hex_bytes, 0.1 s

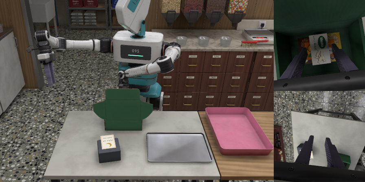R -475 707 1316, 13 95 -27, 5 27 96, 32. L -78 993 1415, 0 93 -36, -100 0 -1, 69. Base. Camera 1072, 0 50 87, 100 -1 0

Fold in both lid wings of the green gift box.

800800800800800800BF381C7D5724800800800C0B800800800
